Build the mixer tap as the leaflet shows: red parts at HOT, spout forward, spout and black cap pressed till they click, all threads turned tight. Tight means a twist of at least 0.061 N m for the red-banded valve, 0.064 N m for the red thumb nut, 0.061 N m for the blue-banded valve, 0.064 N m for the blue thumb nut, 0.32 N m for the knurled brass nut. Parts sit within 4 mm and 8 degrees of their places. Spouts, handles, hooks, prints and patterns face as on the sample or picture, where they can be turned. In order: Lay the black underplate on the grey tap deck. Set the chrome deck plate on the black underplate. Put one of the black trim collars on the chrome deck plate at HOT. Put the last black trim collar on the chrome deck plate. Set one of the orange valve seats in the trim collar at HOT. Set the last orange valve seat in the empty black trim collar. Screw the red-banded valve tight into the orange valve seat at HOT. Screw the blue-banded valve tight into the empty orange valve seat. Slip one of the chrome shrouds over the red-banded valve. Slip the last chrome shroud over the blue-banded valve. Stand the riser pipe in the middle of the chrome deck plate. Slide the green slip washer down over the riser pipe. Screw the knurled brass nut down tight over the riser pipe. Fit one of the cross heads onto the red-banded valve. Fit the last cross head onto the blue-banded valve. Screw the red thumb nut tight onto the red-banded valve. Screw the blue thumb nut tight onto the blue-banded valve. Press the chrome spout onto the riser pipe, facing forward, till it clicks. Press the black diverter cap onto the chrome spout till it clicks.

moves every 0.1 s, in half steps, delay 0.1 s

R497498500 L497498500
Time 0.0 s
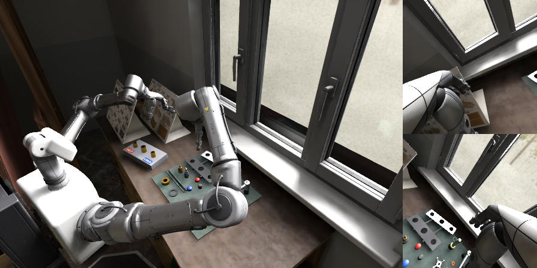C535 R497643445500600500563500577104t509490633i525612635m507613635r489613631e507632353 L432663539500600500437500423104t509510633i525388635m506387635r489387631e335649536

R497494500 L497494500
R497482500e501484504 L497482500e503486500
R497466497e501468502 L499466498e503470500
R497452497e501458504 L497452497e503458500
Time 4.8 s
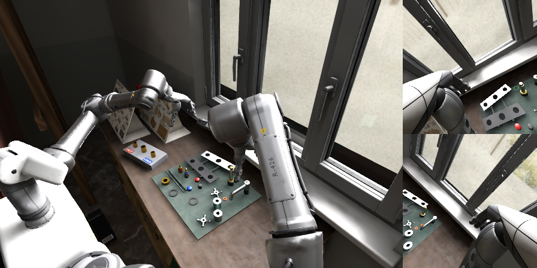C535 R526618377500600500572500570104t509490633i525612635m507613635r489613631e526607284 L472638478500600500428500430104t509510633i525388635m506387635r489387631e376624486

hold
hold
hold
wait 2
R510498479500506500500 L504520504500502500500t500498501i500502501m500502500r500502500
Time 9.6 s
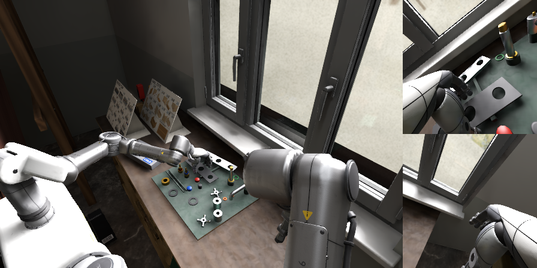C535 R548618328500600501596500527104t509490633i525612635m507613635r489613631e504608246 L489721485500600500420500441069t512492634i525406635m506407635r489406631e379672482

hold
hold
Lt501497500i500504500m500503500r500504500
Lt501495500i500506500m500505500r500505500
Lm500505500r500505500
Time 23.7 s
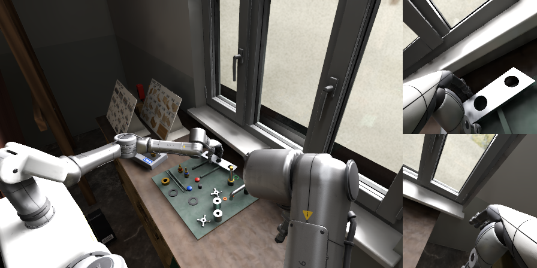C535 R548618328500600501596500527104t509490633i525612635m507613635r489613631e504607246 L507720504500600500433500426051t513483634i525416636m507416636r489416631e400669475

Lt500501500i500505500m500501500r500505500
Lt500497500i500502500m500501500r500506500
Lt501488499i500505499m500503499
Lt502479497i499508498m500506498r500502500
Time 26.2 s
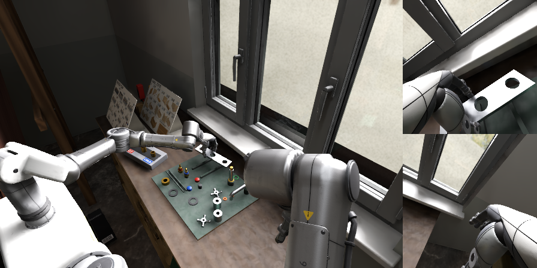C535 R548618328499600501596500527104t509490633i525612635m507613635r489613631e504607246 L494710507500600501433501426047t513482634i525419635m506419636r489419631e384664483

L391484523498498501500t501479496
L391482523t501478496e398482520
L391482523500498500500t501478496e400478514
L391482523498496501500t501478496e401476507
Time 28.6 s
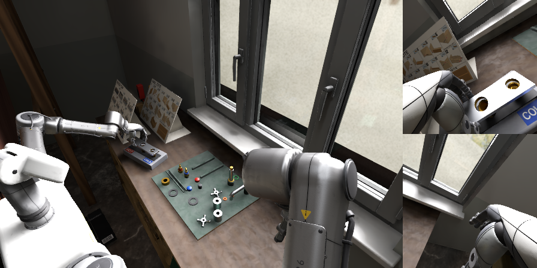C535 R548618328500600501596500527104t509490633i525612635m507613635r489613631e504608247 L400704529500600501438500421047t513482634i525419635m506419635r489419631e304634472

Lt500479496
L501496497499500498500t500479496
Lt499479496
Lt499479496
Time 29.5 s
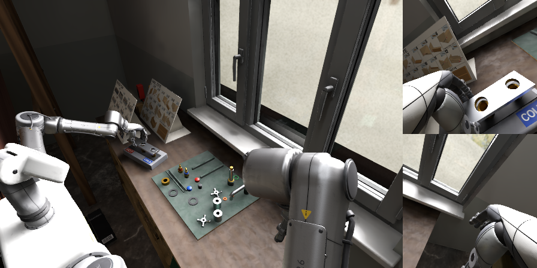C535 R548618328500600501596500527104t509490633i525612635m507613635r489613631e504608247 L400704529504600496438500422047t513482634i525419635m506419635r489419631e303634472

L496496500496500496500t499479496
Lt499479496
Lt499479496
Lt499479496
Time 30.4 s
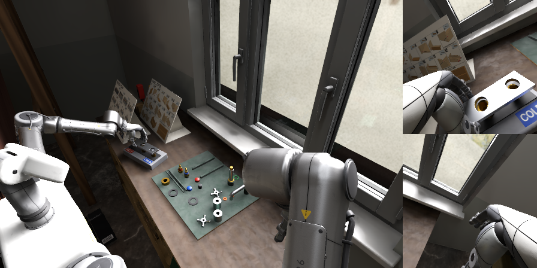C535 R548618328500600501596500527104t509490633i525612635m507613635r489613631e504608247 L399706529508599493437500422047t513482634i525419635m506419635r489419631e303634472

L499502498t499479496
Lt499479496
Lt498479496
Lt498479496
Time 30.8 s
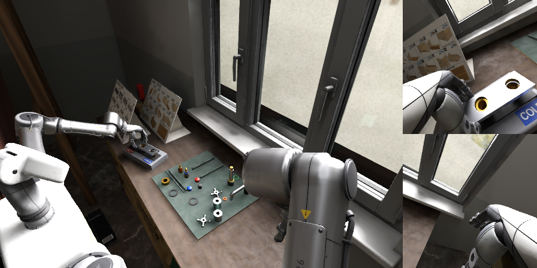C535 R548618328500600501596500527104t509490633i525612635m507613635r489613631e504608247 L400707529508599494436500423047t513482634i525419635m506419635r489419631e303634472

Lt498479496
L499500498t498479496
L499506498500498500500t498479496
L499508498t498479496
L499506498t498479496
L499504498t498479496
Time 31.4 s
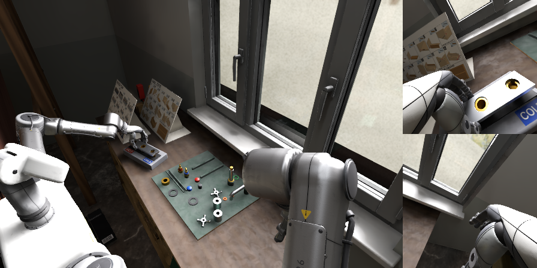C535 R548618328500600501596500527104t509490633i525612635m507613635r489613631e504608247 L400709529508599494437500422047t513482634i525419635m506419635r489419631e303636472

L499506498t498479496
L499508498t498479496
L498508496t498479496
L499508498t498479496
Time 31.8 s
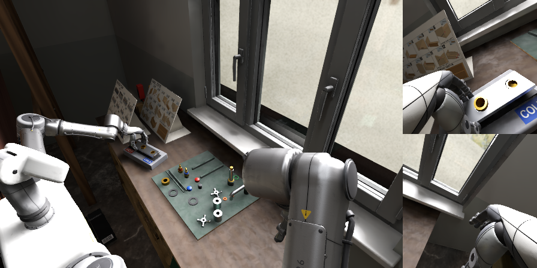C535 R548618328500600501596500527104t509490633i525612635m507613635r489613631e504608247 L400711529508599494437500422047t513482634i525419635m506419635r489419631e303637472

L499508498t498479496
L499508498t498479496
L499504498t498479496
Lt498479496
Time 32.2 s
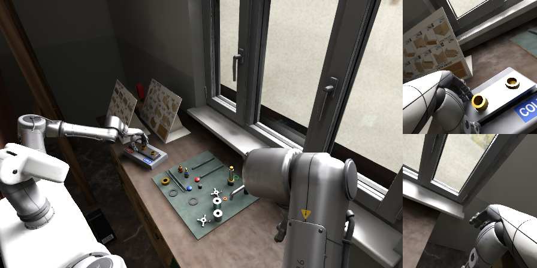C535 R548618328500600501596500527104t509490633i525612635m507613635r489613631e504608247 L400714529508599494437500422047t513482634i525419635m506419635r489419631e304638472

Lt498479496
Lt498479496
L498498496t498481496i500510498m500506499
Lt499491499i500504500m500503500r500501500
L499496498t500501500i499500500m499500500r500499500
Li500499500m500499500
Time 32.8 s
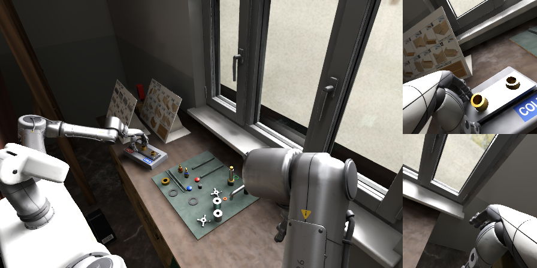C535 R547618328500600501596500527104t509490633i525612635m507613635r489613631e504608247 L400714529508599494437500422049t513484634i524418636m506418636r489418631e303638472

Lr500499500
Lt500500499i500499500m500499500r500499500
Lt500501500i500498500m500498500r500498500
Lt499505500i500494500m500494500r500494500
Lt499506501i500493500m500492500r500492500
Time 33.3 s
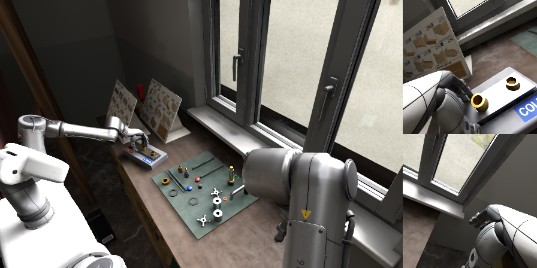C535 R548618328500600501596500527104t509490633i525612635m507613635r489613631e504608247 L400714529508599494437500422054t513486634i525415636m506415636r489415631e303638472

Lt499504500
Lt500501500
Li500499500
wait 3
L497488499
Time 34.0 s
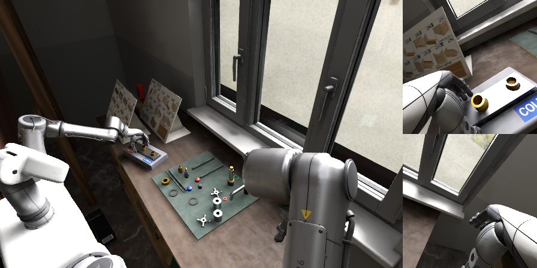C535 R548618328500600501596500527104t509490633i525612635m507613635r489613631e504608247 L400714529508599494437500422064t512489634i525410636m506409636r489409631e303638472

L496472500501500502500
L491458504504500503500
L487450509504500504500
L485454510503500505500
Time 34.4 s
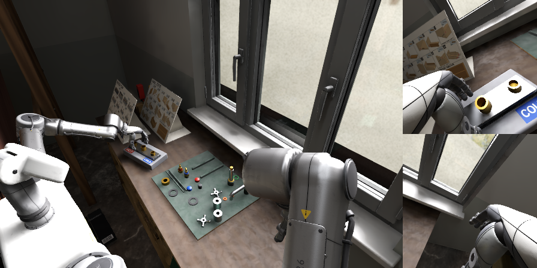C535 R548618328500600501596500527104t509490633i525612635m507613635r489613631e504608247 L398707530507600495437501422064t512489634i525410636m506409636r489409631e303634471

L487466509503500505500
L492480506
hold
hold
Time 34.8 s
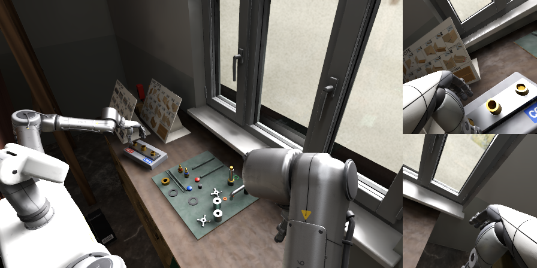C535 R548618328500600501596500527104t509490633i525612635m507613635r489613631e504608247 L396701532504600497437500422064t512489634i525410636m506409636r489409631e302631471

L499498498
hold
Lt500501500i500498500m500503499
Lt499506501i498492501m499518492r499510498
Lt498513501i495484501m499533476r499530485
Lt497517499i493482499m500536458r500545460
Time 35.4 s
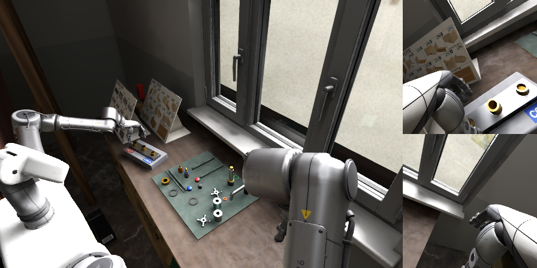C535 R548618328500600501596500527104t509490633i525612635m507613635r489613631e504608247 L396701532504600497437500422065t511496635i523400637m505429626r488423627e302631471

Lt498514498i494488497m501524459r501533451
Lr502515459
hold
Lm501501494r500500492
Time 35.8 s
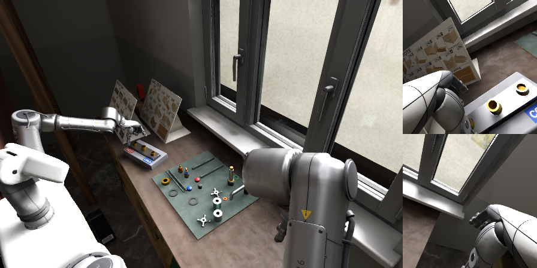C535 R548618328500600501596500527104t509490633i525612635m507613635r489613631e504608247 L396701532504600497437500422071t509510633i517392636m506453585r489457574e302631471

Lt500497501i499498500r500500497
L505486488500504500500t501493501i499501500
L516472474500510500500t502491501i500506500m500500499
L533476454502520499500t502490500i500509500
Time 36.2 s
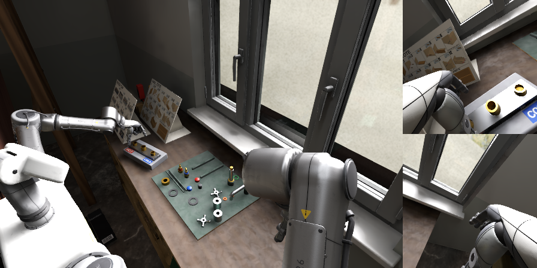C535 R547618328500600500596500527104t509490633i525612635m507613635r489613631e504608247 L398699530504600497434500424063t510503634i516394636m507453581r489457571e302630470

L551496432503530501500t501491500i500510500
L558510420501534502500t502491498i500510498
L562514418500536500500t502490494i500510494e522518518
L563516415500536500500t502490491i500510491
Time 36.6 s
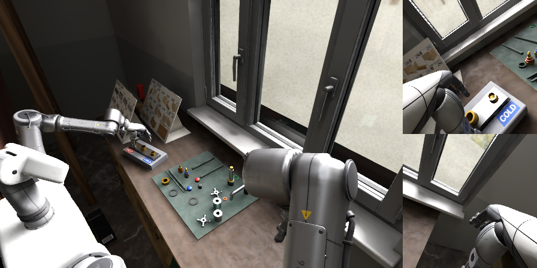C535 R548618328500600501596500527104t509490633i525612635m507613635r489613631e504608247 L410700514502600498418500443043t512491632i516409633m507453581r489457571e305632473

L561514416500536500500t502491491i500507492
L561516416500536500500t500496500i500503500m500500499
L561514416500536500500t500502501i500500499
L561514416500536500500t500500498i500502496
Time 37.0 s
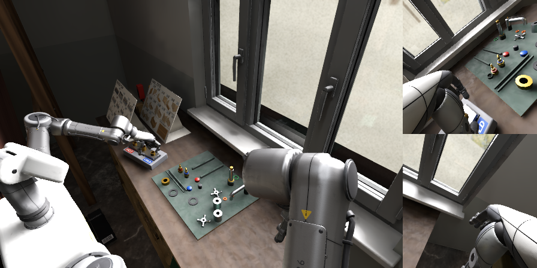C535 R548618328500600501596500527104t509490633i525612635m507613635r489613631e504608247 L425704493501600498405500470034t513485627i516415627m507453580r489457571e312640477

L562514418500536500500t500497498i500501500
L562516418500536500500t501491498i501507499m500500498r500500498
L561516416502536499500t500499499i500501499m500500501r499500500
L561514416502536499500t499501501i500500499m500500501r500500501
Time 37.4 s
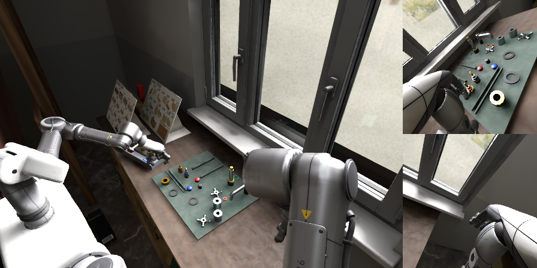C535 R548618328500600500596500527104t509490633i525612635m507613635r489613631e504608247 L439708475500600499400500497027t515480624i517420624m507453580r489457571e324650483

L561514416500536500500t500503499i500498498
L560514419500536500500t500500498i500499499
L557514422502534499500e582528513
L543518438501526497500
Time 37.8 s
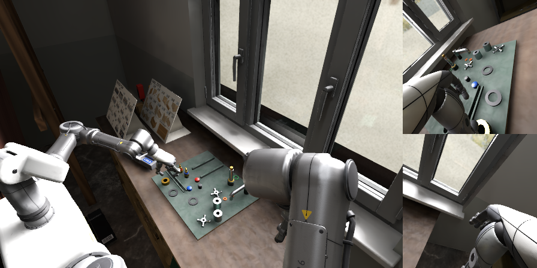C535 R548618328500600501596500527104t509490633i525612635m507613635r489613631e504608246 L451711460499600500402499521029t514481623i517418623m507453580r489457572e341657486

L524524463499516498500
L510520484
hold
L497500499
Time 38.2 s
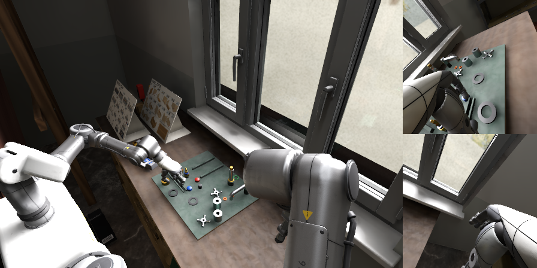C535 R548618328500600501596500527104t509490633i525612635m507613635r489613631e504607246 L455715455500600500404500528029t515481622i517418623m507453580r489457572e346661487

hold
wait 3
L496498500
hold
hold
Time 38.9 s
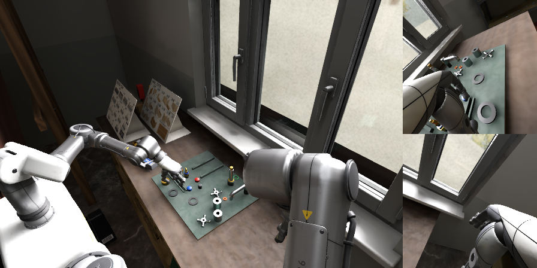C535 R548618328500600501596500527104t509490633i525612635m507613635r489613631e504607246 L455715455500600500404500528029t515481622i517418623m507453580r489457572e346661486

L492512488
L488524477500502500500
L489530479
L492530488
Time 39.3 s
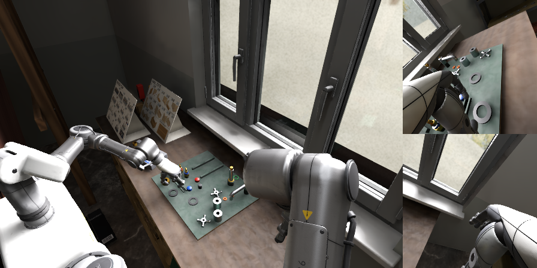C535 R548618328500600501596500527104t509490633i525612635m507613635r489613631e504607246 L453718452500600500404500529029t515481622i517418623m507453580r489457572e345665486

L495532494
L496528497
L497516499
hold
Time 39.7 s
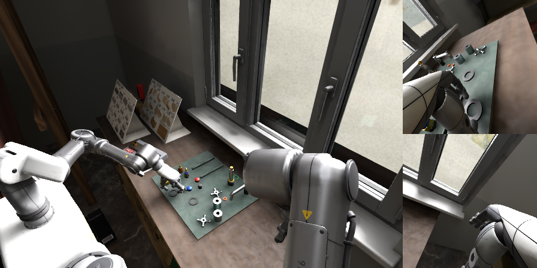C535 R548618328500600501596500527104t509490633i525612635m507613635r489613631e504607246 L453725450500600500404500529029t515481622i517418623m507453580r489457572e345669485

hold
Lt500499500i500502500
Lt501496500i501505500
hold
Li500505500
Lt500501500i500502500
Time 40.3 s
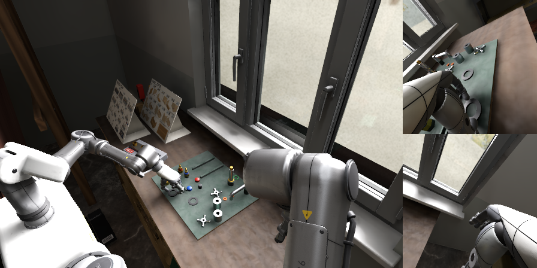C535 R548618328500600501596500527104t509490633i525612635m507613635r489613631e504607246 L453725450500600500404500529024t515478622i517422624m507453580r489457572e345669485

Lt500498499i500503499r500500499
Lt500495499i501505499m500500497r500500497
Lt500494499i501505499
Lt500492499i501507498m500500496r500500497
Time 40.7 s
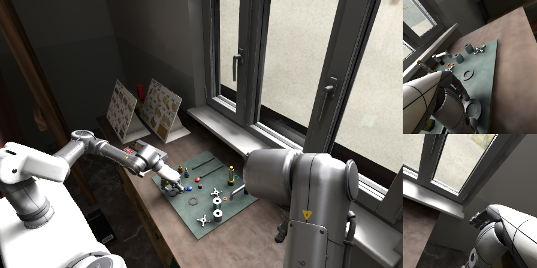C535 R548618328500600501596500527104t509490633i525612635m507613635r489613631e504607246 L453725450500600500404500529023t515478622i517424623m507453578r489457569e345668485

Lt501491499i501508498m500500497r500500497
Lt501491499m500500497r500500497
Lt501491498m500500497r500500497
Lt500491498m500500497r500500497
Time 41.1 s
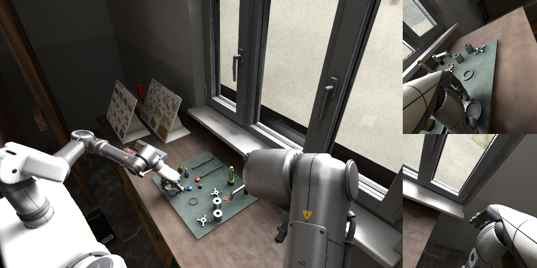C535 R548618328500600501596500527104t509490633i525612635m507613635r489613631e504607246 L453725450500600500404500529023t515478623i517424623m507453574r489457566e345668485

hold
L497490499t500491498m500500497r500499497
L498476501
L496456504500498500500t500491498m500500497r500499498
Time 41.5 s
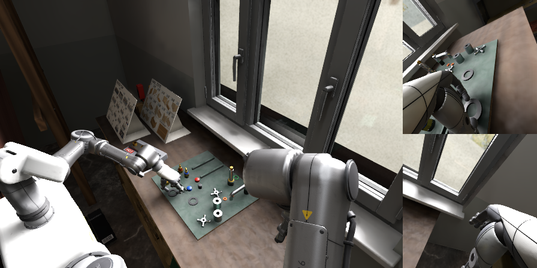C535 R548618328500600501596500527104t509490633i525612635m507613635r489613631e504607246 L453723450500600500404500529023t515478623i517424624m507453571r489456562e345667485

L487444511500494500500
L473444531500486500500t500492498m500499498r500499499
L458452555500478500500
L444466571500472500500
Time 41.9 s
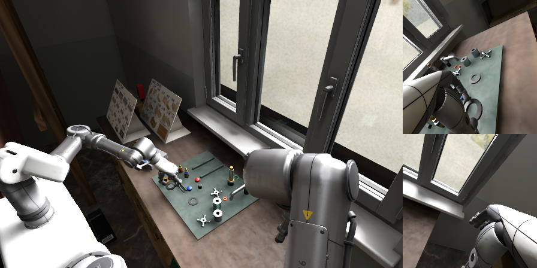C535 R548618328500600501596500527104t509490633i525612635m507613635r489613631e504607246 L449712455500600500402500521023t515478622i517424624m507452568r489455561e337658486

L439480580500468500500t500492498r499499499
L440488581500466500500
L439490580500466500500
L437488580500466500500
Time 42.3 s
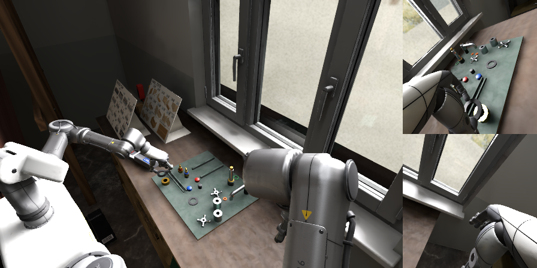C535 R548618328500600501596500527104t509490633i525612635m507613635r489613631e504607246 L435708475500600500400500494023t515478622i517424624m507452568r488454560e321649482

L437488580501466502500
L439488580501468502500
L439488580500468500500
L439488580502466499500e464458478
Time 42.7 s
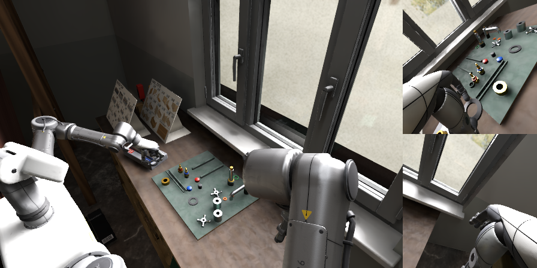C535 R548618328500600501596500527104t509490633i525612635m507613635r489613631e504607246 L421705493500600499405500469023t515478622i517424624m507452568r488454560e310640476

L439488580503466501500
L439488580501466502500
L439488580500466500500
L437488580500466500500
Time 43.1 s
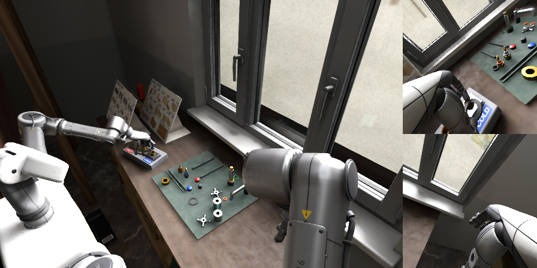C535 R548618328500600501596500527104t509490633i525612635m507613635r489613631e504608246 L410703508500600500415500448023t515478622i517424624m507452568r488454560e303632472

L439486580503466501500
L439486580503468501500
L439490580502468499500
L444502572500470500500
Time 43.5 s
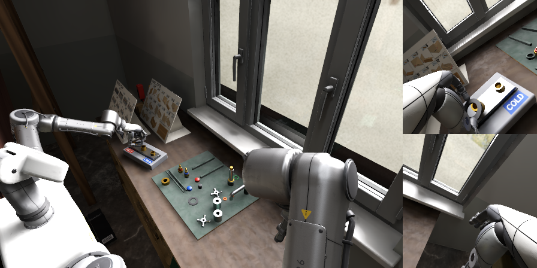C535 R548618328500600501596500527104t509490633i525612635m507613635r489613631e504608246 L396701526501600500430500428023t515478622i517424624m507452568r488454560e301629469

L453514559501474502500
L470528535503484501500
L488534513503494501500
L498524501
